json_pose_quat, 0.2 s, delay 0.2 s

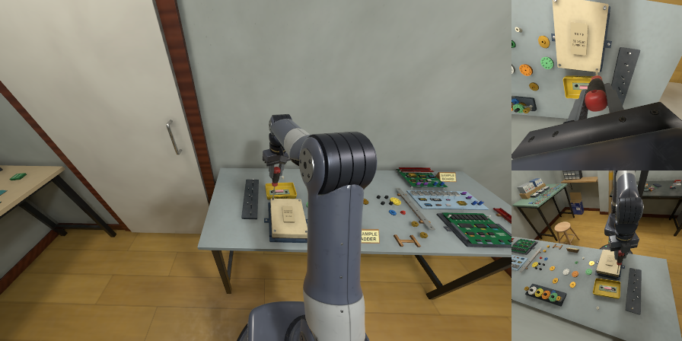R 579 77 1025, 1 0 -100, -39 92 -1, 32. Base. Camera 26 155 1505, 77 1 -64, 2 -100 0
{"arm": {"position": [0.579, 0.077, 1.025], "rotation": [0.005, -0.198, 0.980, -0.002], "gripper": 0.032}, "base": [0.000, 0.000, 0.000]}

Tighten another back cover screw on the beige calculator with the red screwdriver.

{"arm": {"position": [0.580, 0.077, 1.032], "rotation": [0.004, -0.267, 0.964, -0.002], "gripper": 0.023}}
